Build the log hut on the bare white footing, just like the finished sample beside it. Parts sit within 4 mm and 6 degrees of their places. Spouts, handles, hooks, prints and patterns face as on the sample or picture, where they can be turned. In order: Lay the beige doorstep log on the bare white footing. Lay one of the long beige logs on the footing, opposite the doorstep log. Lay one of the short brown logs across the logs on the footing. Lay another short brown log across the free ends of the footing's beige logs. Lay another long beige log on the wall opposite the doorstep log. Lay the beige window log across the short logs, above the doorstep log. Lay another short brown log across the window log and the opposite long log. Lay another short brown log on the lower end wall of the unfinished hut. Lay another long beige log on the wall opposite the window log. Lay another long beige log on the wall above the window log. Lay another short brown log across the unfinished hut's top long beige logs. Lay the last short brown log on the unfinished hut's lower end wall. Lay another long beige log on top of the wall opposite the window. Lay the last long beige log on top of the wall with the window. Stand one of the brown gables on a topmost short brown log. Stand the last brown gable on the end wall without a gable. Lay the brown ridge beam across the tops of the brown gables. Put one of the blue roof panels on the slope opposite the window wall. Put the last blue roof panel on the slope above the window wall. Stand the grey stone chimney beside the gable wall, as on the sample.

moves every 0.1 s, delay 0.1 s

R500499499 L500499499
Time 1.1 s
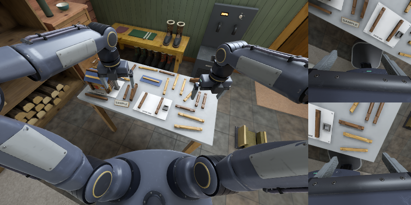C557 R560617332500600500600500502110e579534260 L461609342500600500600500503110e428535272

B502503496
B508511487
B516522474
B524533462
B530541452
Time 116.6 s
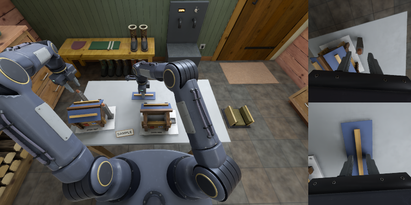C557 R482671376500600500500500600030e522572322 L390632359500600500532500595040e418546291

R501500499
R501500500500500500470
hold
R501499499
hold
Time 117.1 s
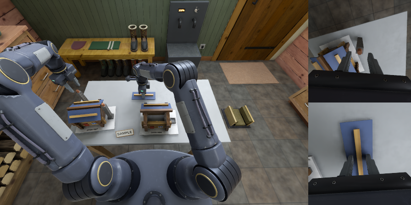C557 R483672376500600499500501600023e522573322 L390632359500600500532500595040e418546291

hold
hold
R501498499
R501492499
R501484499
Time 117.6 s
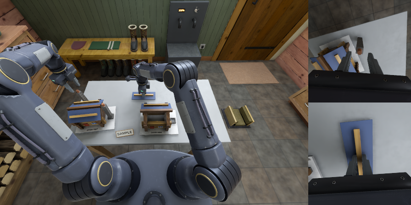C557 R483671376500600499500501600011e523572322 L390632359500600500532500595040e418546291

R502471496501500500500
R503460491502500500500
R506455483504500500500
R509456477506500500500
R511459471507499500500e513459463
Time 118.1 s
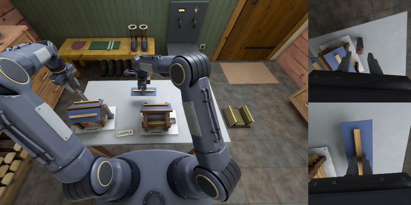C557 R485651370500600506500494600011e528556311 L390632359500600500532500595040e418546291

R513462466508499500500
R514467463509500500500
R515470460510500500500
R516474457510500499500
R517478456510500499500
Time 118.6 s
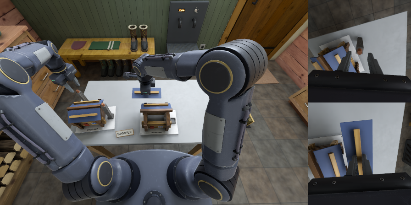C557 R492634350500597523499477597011e538537287 L390632359500600500532500595040e418546291

R517482455511499500500
R518487454511499500500
R518494453511500500500
R517501454511500500500
R514511461509500500500
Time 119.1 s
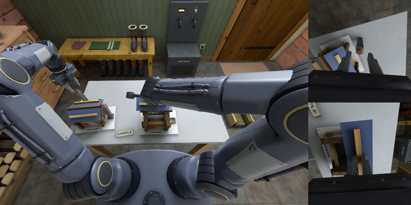C557 R501629326499590543498457590011e553530264 L390632359500600500532500595040e418546291

R512519469507500500500
R507520482504500500500
R503516492
R502509497
hold
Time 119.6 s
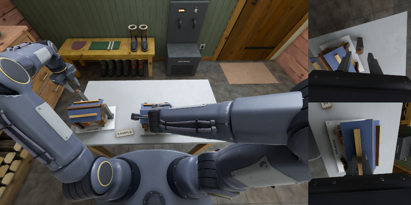C557 R504638317499587549498451587011e551529261 L390632359500600500532500595040e418546291

hold
hold
R501504500 L501510499
R501508501 L501522499
R501510500 L500527499
R501509499 L500525499
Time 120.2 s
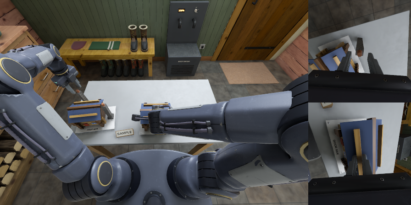C557 R504641318499587549498451587011e548529262 L390640359500600499532501595040e417548294

R501507499 L501517500
R501503499 L501511499
R501501499 L501505499
hold
hold
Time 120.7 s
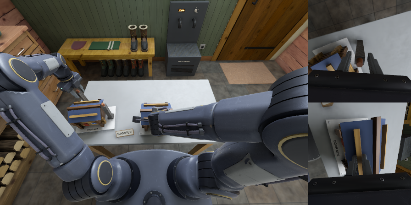C557 R504643318499587549498451587011e545530262 L390646359500600500532500595040e417550296

R501499499501500500514 L501498499500500500460
hold
hold
R500500500
hold
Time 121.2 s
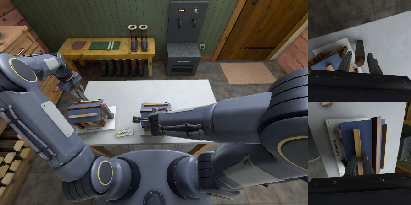C557 R504643318499587550498450587025e544530262 L390646359500600500532501595022e417550296

hold
R501498498 L501498499
R501492495 L503492500
R502486492 L507484501
R506486493499500500500 L518475503500499500500
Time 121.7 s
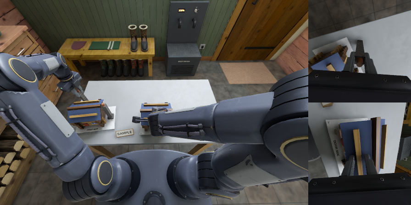C557 R504641317499587550498450587025e549529260 L390644359500600500532501595021e418549295

R513488497498500500500 L531469505500498500500
R526487500495500500500 L542467506500497500500
R539485500493500500500 L547469504500497500500
R547486499492500500500 L549473502500497500500
R552487499491500499500 L550474501501497500500
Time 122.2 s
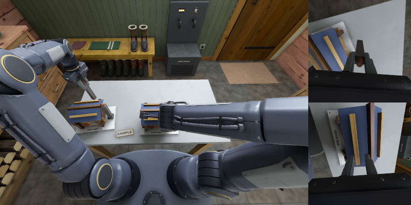C557 R520633316499591541498459591025e573532257 L412628362499600499527501596021e426542290

R554488499490500499500 L552476498500497500500
R553488499490500499540 L552477495500497500500
R553489500491500499540e537520479 L551479494500497500500
R553490500491501499540e531519481 L551479492500497499500
R554491500490501499540e523517483 L552480490500497499500
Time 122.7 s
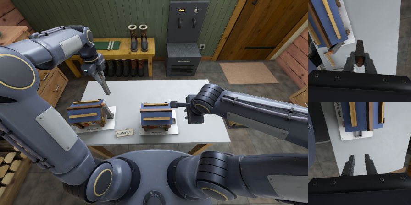C557 R545627316499597526497474597029e596543246 L436617361499600500522500597021e433538285

R554491500490500499540e515512485 L552481488500497500500
R553492500491500499540e508507489 L550483487500497500500
R553493500491500499535e503503493 L550483485500497499500
R550495500491500498500e498499498 L549484484500496499500
R546496500492500498500e495496503 L549484483500496500500
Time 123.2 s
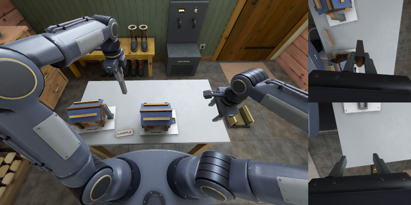C557 R576623316498600506497494600082e601547240 L467607353500600500516500599021e440535281

R535499500494501498500e494495505 L550484482500497500500
R521501500496501499500 L549484481500497500500
R509501500 L548485479500497499500
R502500500500500499500 L549485478500496499500
L549486477500496500500
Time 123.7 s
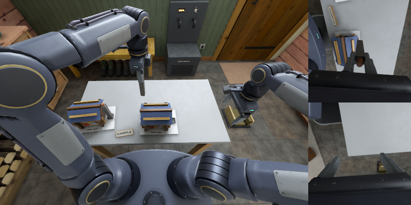C557 R586624316499600499498501600099e599545241 L494599343500600500509501600021e449534279

L548487478501496500500
L549489477500496499500
L547491478500496499500e523503503
L545495479500496500500
L540502480500496500500
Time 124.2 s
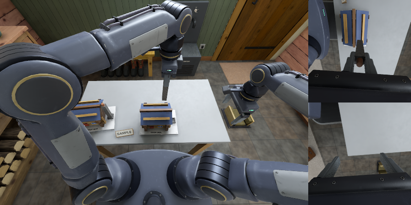C557 R586624316500600500498500600099e598545242 L518594333500600500502500600021e462535280

L528515485500497499500
L514527492500498499500
L504539497
R499499499 L500546499
L499550499
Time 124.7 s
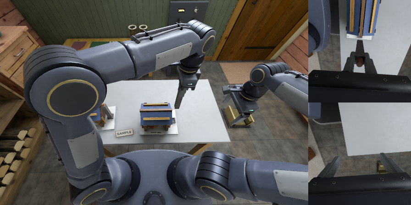C557 R586624316500600500498500600099e598545242 L529610328500600500498500600021e468536281

L498552499
L498545499
L499538499
L499531499
L499526499
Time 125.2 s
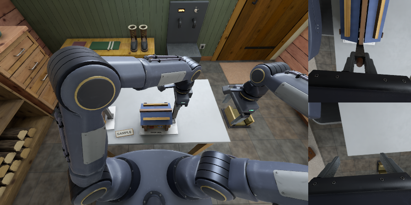C557 R586624316500600500498500600099e598545241 L529634328500600500498500600021e473540286

L499514499
hold
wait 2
L499499499
R498499499
hold
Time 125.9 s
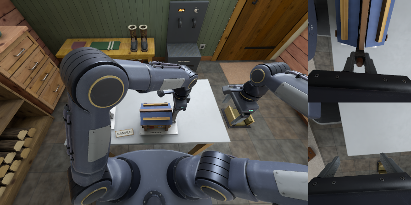C557 R586624316500600500498500600099e598545241 L529638328500600500498500600021e474541287

R498499499
hold
hold
L500501500
L500504500
L500505500
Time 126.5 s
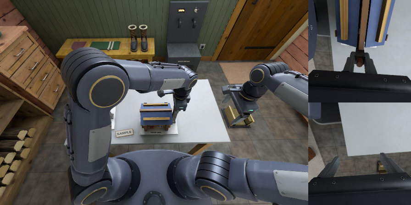C557 R586624316500600500498500600099e598545242 L529639328500600500498500600021e475541287

L499504500
L499503499
L499502499
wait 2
L499500499
L499498499
L499495499
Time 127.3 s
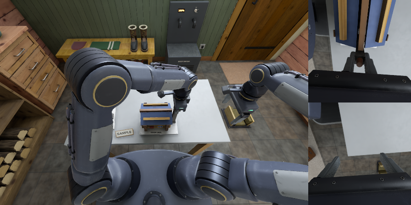C557 R586624316500600500498500600099e598545242 L529640328500600500498500600021e475542288

L499493499
hold
hold
L499498499
hold
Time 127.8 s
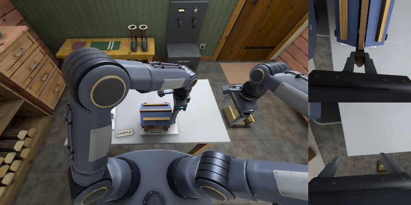C557 R586624316500600500498500600099e598545242 L529639328500600500498500600021e475541287

hold
hold
L498499499
L497500499
hold
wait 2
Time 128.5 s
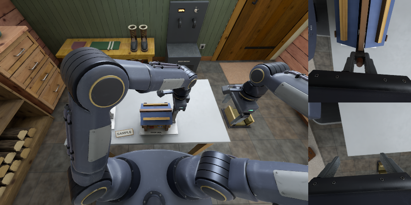C557 R586624316500600500498500600099e598545242 L528639328500600500498500600021e474541287

L499501499
L499503499
L499504499
L499503499
L499502499
L499501499
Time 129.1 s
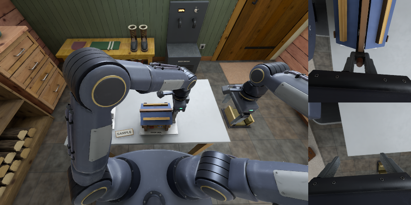C557 R586624316500600500498500600099e598545242 L528641328500600500498500600021e475541287

hold
hold
hold
L499503499
L499506499
L499505500
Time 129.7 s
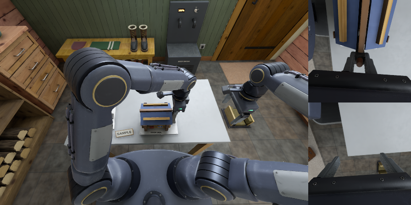C557 R586624316500600500498500600099e598545242 L528642328500600500498500600021e476542288

L499502499501500500521
hold
L499499499
hold
hold
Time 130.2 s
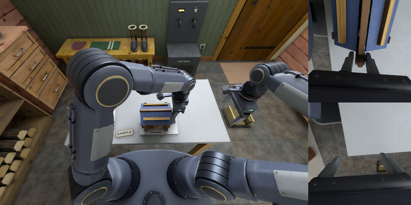C557 R586624316500600500498500600099e598545242 L528644328500600500498500600042e476542288

hold
L499499499
L498493499e495499502
L494485499
L482475499
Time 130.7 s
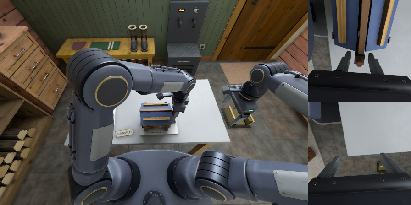C557 R586624316500600500498500600099e598545242 L528642328500600500498500600042e473541288

L471469498
L461469498
L453471498499500500540
L450474499499500500540
L449477498500500501540
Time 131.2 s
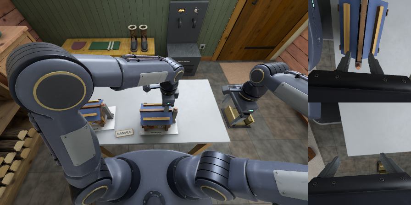C557 R586624316500600500498500600099e598545242 L509627328501600500498500600044e454534279

L448480498500500501540
L448481498500500500535
L446483498
L447485498
L449487498500500501500
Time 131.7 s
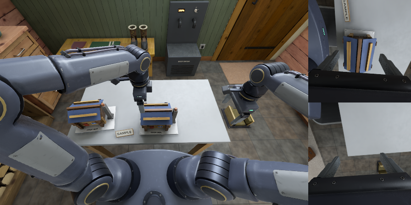C557 R586624316500600500498500600099e599545242 L479616327501600500498500600100e435532267

L454490498
L465495498
L478499499
L490501499
hold
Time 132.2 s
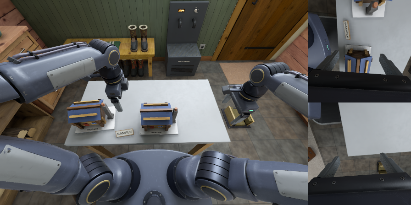C557 R586624316500600500498500600099e599545242 L463614326500600500498500600100e428532260

hold
hold
L500499500
hold
hold
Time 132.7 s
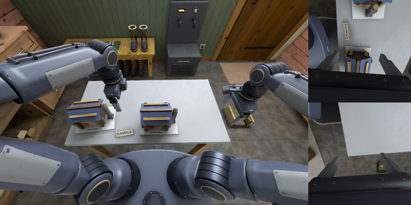C557 R586624316500600500498500600099e599545242 L463614327500600500498500600100e428532260

hold
hold
hold
hold
hold
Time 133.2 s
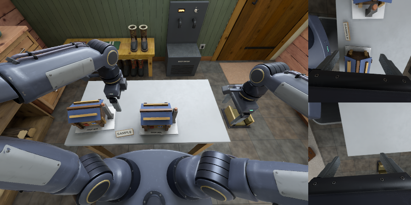C557 R586624316500600500498500600099e599545242 L463614327500600500498500600100e428532260

done
